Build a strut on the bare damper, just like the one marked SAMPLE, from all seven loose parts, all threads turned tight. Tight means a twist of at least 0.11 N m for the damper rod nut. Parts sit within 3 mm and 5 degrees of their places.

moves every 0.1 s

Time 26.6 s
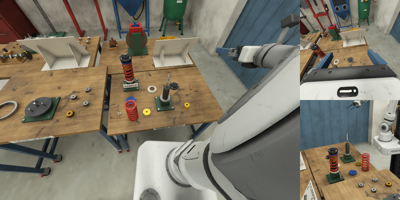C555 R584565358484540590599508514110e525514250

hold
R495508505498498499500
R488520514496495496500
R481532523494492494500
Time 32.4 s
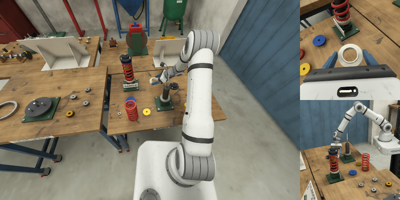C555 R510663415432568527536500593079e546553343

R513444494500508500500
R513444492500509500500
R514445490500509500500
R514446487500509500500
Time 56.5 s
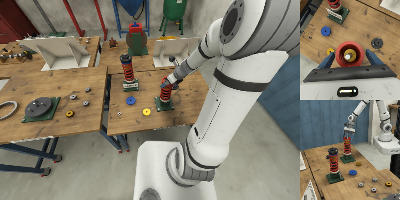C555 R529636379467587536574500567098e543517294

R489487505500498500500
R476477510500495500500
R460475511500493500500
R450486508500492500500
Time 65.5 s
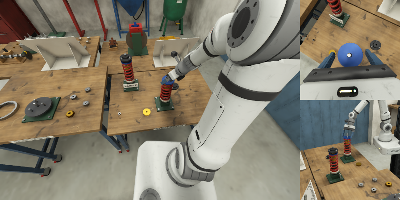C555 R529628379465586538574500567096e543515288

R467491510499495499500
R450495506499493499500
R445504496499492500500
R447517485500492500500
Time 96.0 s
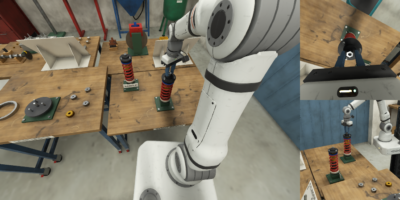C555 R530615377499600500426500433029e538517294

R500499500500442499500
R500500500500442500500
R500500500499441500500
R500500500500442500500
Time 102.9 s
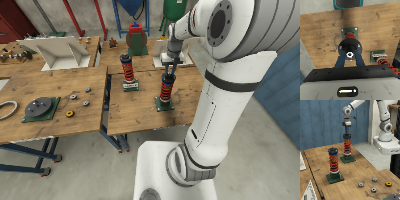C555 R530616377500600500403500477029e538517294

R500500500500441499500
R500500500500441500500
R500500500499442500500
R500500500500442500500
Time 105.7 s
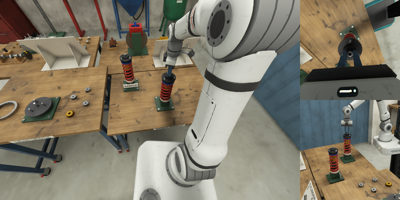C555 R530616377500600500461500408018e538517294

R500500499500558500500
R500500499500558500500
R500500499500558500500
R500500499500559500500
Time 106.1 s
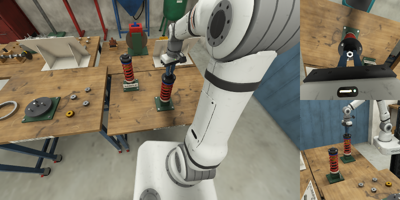C555 R530616377500600500407500464018e538517294

R500500499500559500500
R500500499500559500500
R500500499500558500500
R500500499500558500500
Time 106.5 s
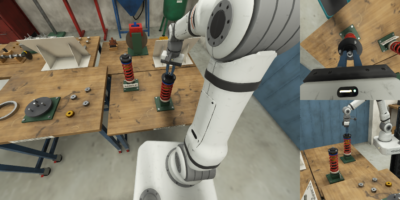C555 R530616377500600500409500542018e538517294

R500500499500558500500
R499500499500559500500
R499500499500559500500
R499500499500558500500
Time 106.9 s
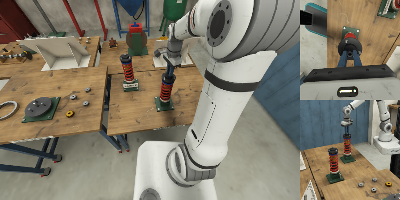C555 R530616377500600500468500595018e538517294

R499500499500558500500
R499500499500558500500
R499500500500559500500
R499500500500559500500
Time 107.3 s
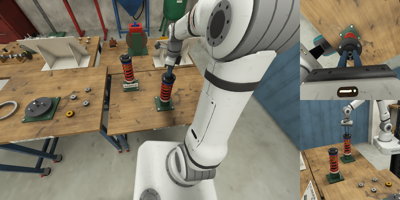C555 R530616377500600500546500589018e538517294

R499500500500559500500
R499500500500554500500
R499500500501536500500
hold
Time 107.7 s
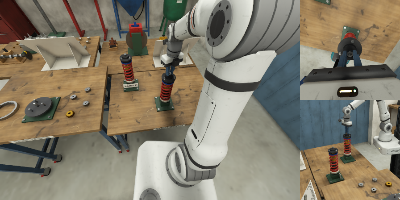C555 R530616377500600500589500546018e538517294

R499500500500503500500
hold
hold
R499500500500499500511
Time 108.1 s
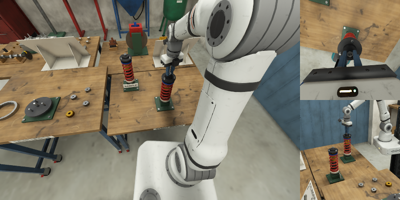C555 R530616377500600500589500545018e538517294

hold
hold
hold
R501500500500488500500
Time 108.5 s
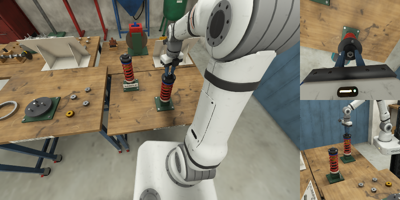C555 R530616377500600500589500546029e538517294

R501500500500467500500
R500500500500449500500
R500500500500442500500
R500500500500442500500
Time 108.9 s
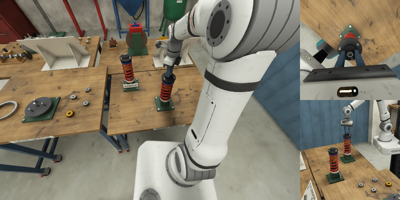C555 R530616377500600500540500592029e538517294

R500500500500442500500
R500499500500442500500
R500499500500441500500
R500500500499441500500
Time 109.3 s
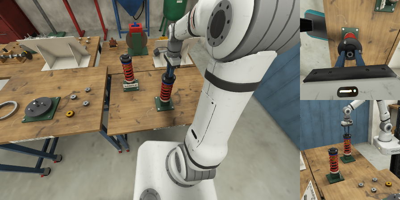C555 R530616377500600500462500592029e538517294

R500500500499441500500
R500500500500442500500
R500500499500442500500
R500500499500442500500
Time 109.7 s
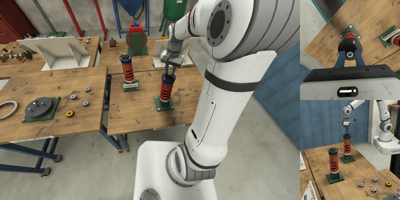C555 R530616377500600500407500537029e538517294

R500500500500442500500
R500500500500442500500
R500499500500441499500
R500500500500441499500
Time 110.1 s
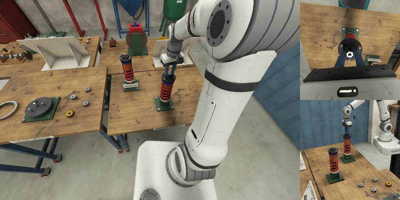C555 R530616377500600500409500458029e538517294

R500500500500441500500
R500500500500442500500
R500499500500442500500
R500500500500442500500
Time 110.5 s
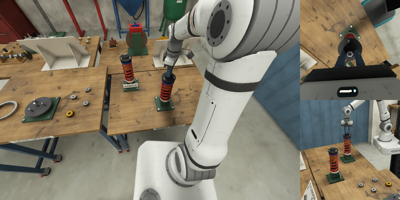C555 R530616377500600500467500406029e538517294

R500500500500442500500
R500500500500442500500
R500500500500441499500
R500500500500441499500
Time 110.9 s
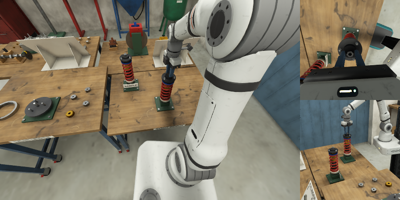C555 R530616377500600500546500411029e538517294

R500500499500442500500
R500499499500454500500
R500499500500475500500
hold
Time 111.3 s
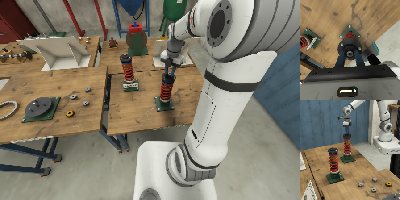C555 R530616377500600500584500446029e538517294

R500500500
R501500500500500500471
hold
R500500500
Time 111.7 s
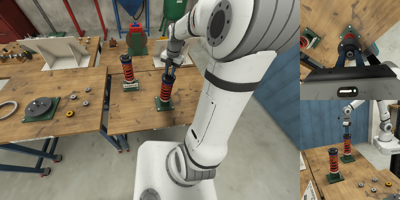C555 R530616377500600500584500446023e538517294

hold
hold
hold
R500500500500512500500
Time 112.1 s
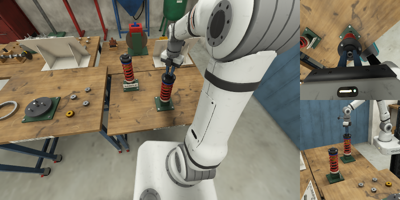C555 R530616377500600500584500445018e538517294

R500500500500534500500
R500500500500551500500
R500500500500557500500
R500500500500558500500
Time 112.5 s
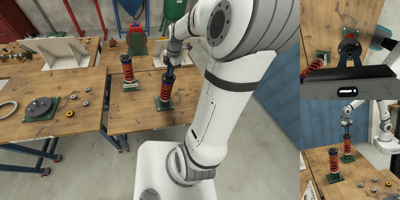C555 R530616377500600500531500405018e538517294

R500500500500559500500
R500500500500559500500
R500500500500558500500
R500500500501558500500
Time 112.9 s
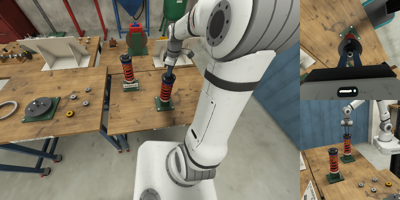C555 R530616377500600500453500412018e538517294

R500500500501558500500
R500500500500559500500
R500500500500559500500
R500500500501559500500
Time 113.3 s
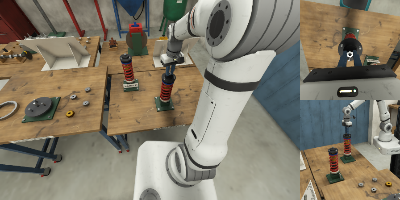C555 R530616377500600500404500474018e538517294

R500500500501558500500
R500500500500558500500
R500500500500558500500
R500500500500559500500
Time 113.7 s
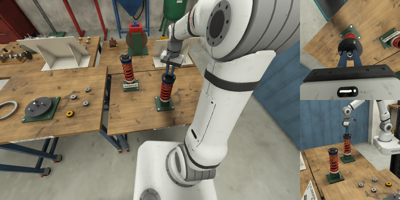C555 R530616377500600500414500551018e538517294

R500500500501559500500
R500500500501558500500
R500500500501558500500
R500500500500558500500
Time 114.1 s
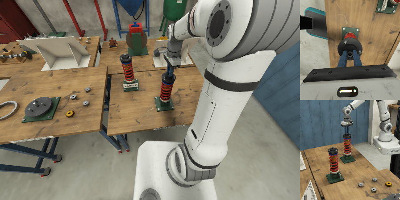C555 R530616377500600500477500597018e538517294

R500500500500559500500
R500500500501559500500
R500500500501559500500
R500500500500558500500
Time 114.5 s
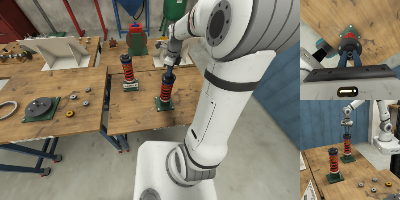C555 R530616377500600500555500584018e538517294

R500500500500558500500
R500500500501546500500
R500500500501525500500
hold
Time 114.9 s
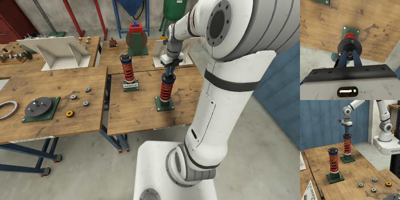C555 R530616377500600500589500545018e538517294

R500500500500501500500
hold
R500500500500500500511
hold
hold
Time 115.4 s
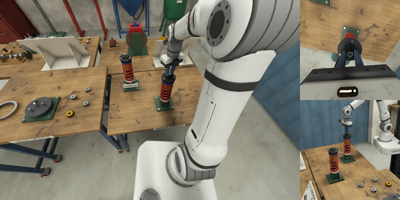C555 R530616377500600500589500545029e538517294

hold
R500500499500496500500
R500500499500478500500
R500500500500457500500
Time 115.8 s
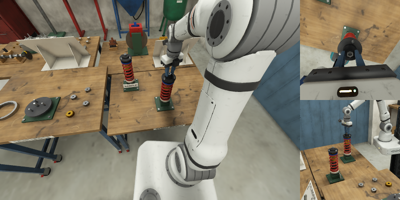C555 R530616377500600500584500554029e538517294

R500499500500444500500
R500500500500442500500
R500500500500442500500
R500500500500442500500
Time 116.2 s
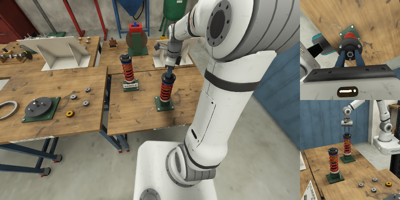C555 R530616377500600500521500598029e538517294

R500499500500441500500
R500499500500441500500
R500500500499442500500
R500500500499442500500
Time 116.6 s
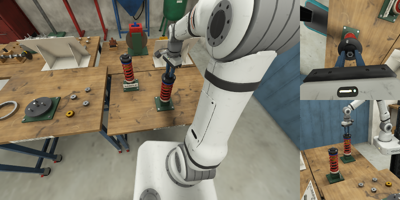C555 R530616377500600500444500583029e538517294

R500500500500442500500
R500500499500441500500
R500500499500441500500
R500500500500442500500
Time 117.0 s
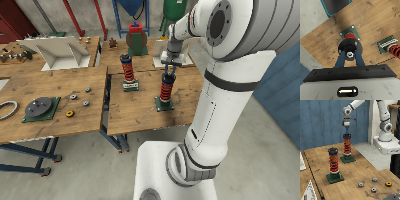C555 R530616377500600500401500517029e538517294

R500500501500442500500
R500500500500442499500
R500500500500441499500
R500500500500441500500
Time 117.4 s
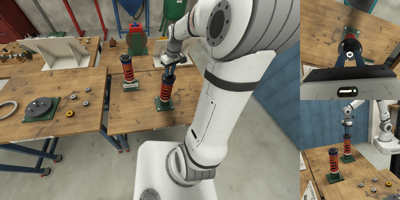C555 R530616377500600500419500441029e538517294

R500499500500442500500
R500499500500442500500
R500500500500442500500
R500500499500442500500
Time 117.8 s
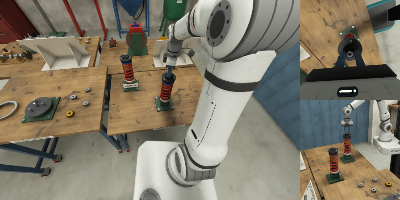C555 R530616377500600500487500401029e538517294

R500500500500442500500
R500500500500441500500
R500500500500441500500
R500500500500445500500
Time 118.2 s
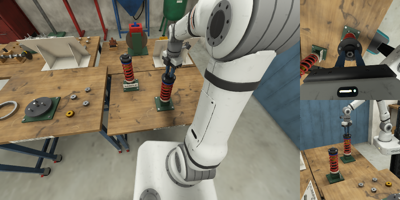C555 R530616377500600500562500422029e538517294

R500499500500464499500
hold
R500500500500497500500
R500500499500500500471
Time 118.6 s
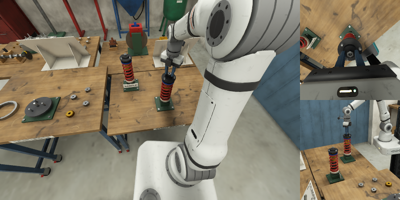C555 R530616377500600500584500446029e538517294

hold
hold
hold
hold
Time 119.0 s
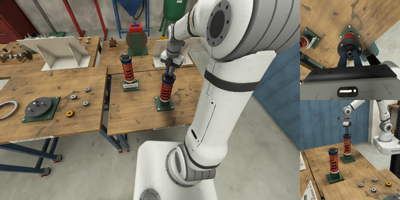C555 R530616377500600500584500446019e538517294

hold
R500500501500504500500
R500500501500522500500
R500500500500543500500
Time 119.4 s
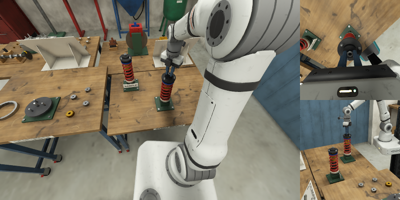C555 R530616377500600500578500437018e538517294

R500500500500556500500
R500500500501558500500
R501500500501558500500
R501500500500558500500
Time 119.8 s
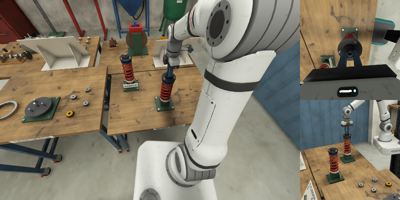C555 R530616377500600500511500401018e538517294

R501500500500559501500
R501500499500559500500
R501500499500559500500
R501500499500558500500
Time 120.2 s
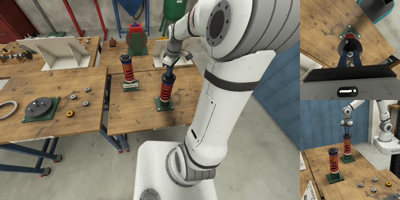C555 R530616377500600500436500423018e538517294

R500500499500558500500
R500500499500558500500
R500500499500559500500
R500500498500559500500
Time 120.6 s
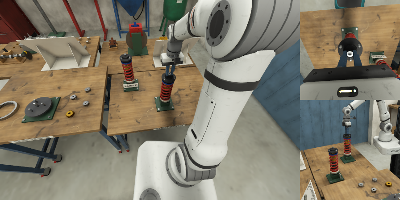C555 R530616377500600500400500493018e538517294

R500500498500559500500
R499500498500558500500
R499500499500558500500
R499500499500558500500
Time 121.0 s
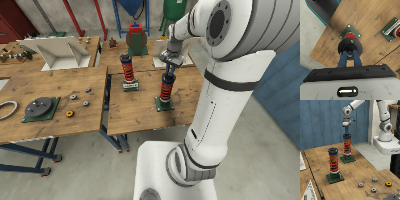C555 R530617377500600500426500567018e537517294

R499500499500559500500
R499500499500559500500
R499500499501558500500
R499500499501558500500
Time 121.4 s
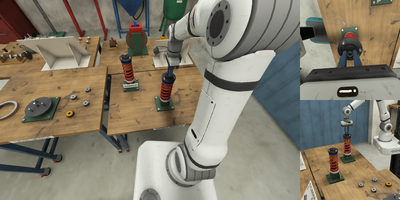C555 R531617377500600500497500600018e538517294

R498500500500558500500
R498500500500559500500
R499500500501559500500
R499500500501555500500
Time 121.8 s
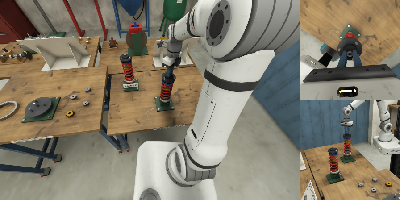C555 R531617377500600500570500571018e538517295

R499500500501536500500
hold
hold
R499500501500500500500
hold
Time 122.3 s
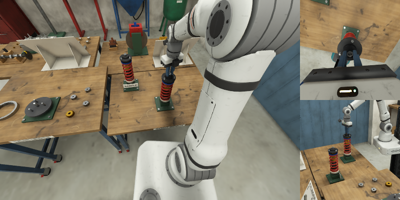C555 R530617377500600500589500545018e538517295

hold
R499500501500500500511
hold
hold
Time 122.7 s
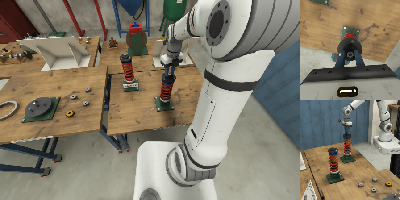C555 R530617377500600500589500545029e538517295

hold
R500500499500487500500
R500500499500466500500
R500500500500449500500
